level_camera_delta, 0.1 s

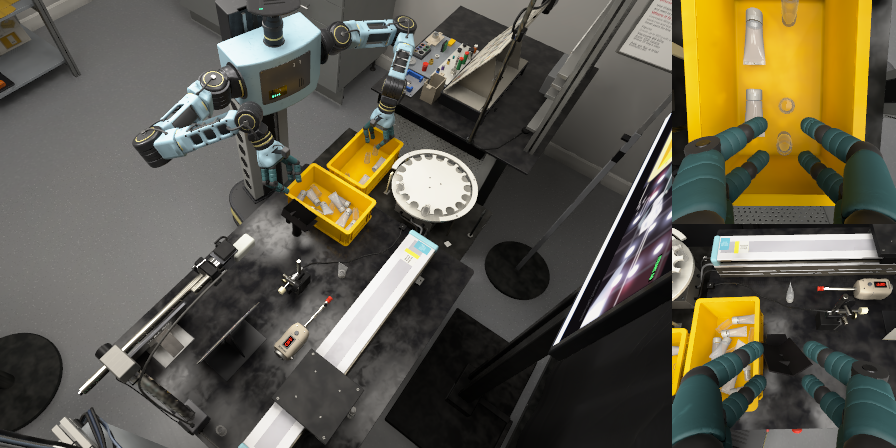R -83 1045 785, 45 82 -35, -61 0 -79, 36, tips 19 -26 131, 19 26 131, -19 26 131, -19 -26 131. L 216 1240 1143, -15 97 -21, -80 0 60, 30, tips 19 23 131, 19 -23 131, -19 -22 131, -19 22 131. Base. Camera 2110, 5 85 53, 100 -5 0

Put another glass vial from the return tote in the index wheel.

R500500500500500500501t500500500i500500500m500500500r500500500 L500523500500500500499t500500500
